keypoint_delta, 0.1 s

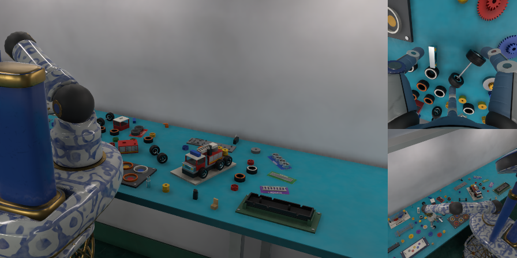R -522 712 1622, 16 97 -16, -69 23 68, 119, tips 0 -67 147, 59 34 147, -58 34 147. Base. Camera 757, 1 39 92, 100 -2 0

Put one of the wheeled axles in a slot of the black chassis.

R500510500503500497496501503t500500500i500500500m500500500 B500500500
